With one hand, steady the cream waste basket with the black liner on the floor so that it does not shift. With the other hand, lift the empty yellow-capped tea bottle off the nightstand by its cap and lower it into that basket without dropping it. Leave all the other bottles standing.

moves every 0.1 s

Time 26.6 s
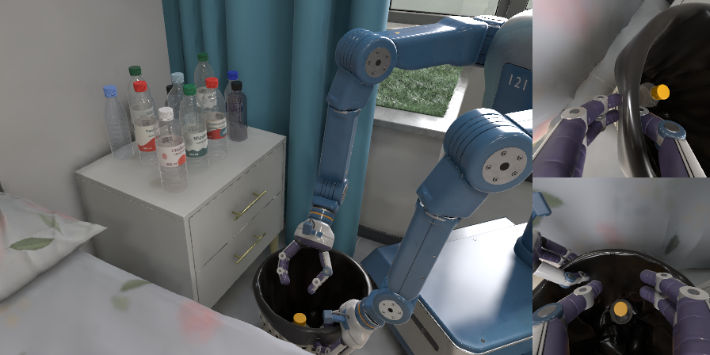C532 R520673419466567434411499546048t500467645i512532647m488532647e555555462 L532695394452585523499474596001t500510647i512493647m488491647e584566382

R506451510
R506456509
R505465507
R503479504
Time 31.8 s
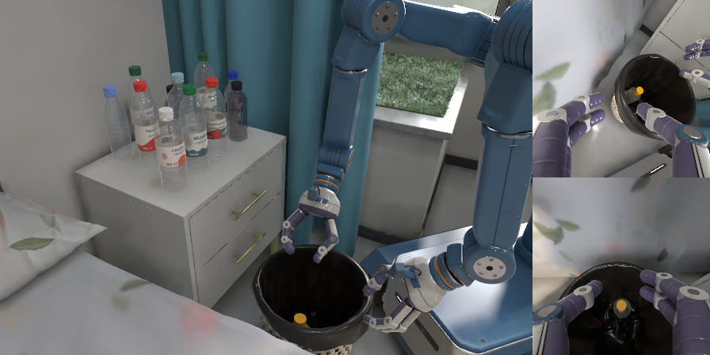C532 R522655423466567434411500545048t500467645i512532647m488532647e557535466 L551652382439576523503473596040t500529645i512471647m488472646e589526377

hold
hold
hold
hold
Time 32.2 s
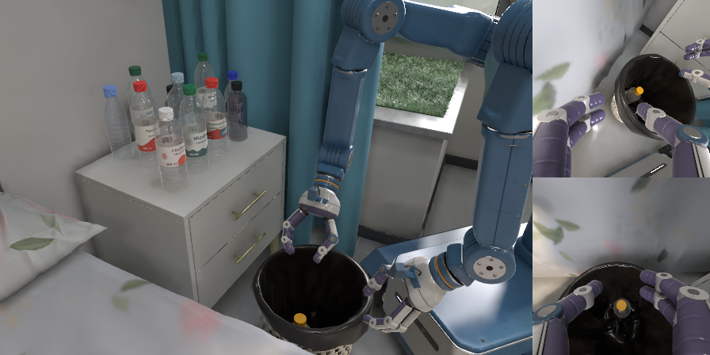C532 R522655423466567434411500545048t500467645i512532647m488532647e557535466 L551652382439576523503473596040t500529645i512471647m488472646e589526377

done
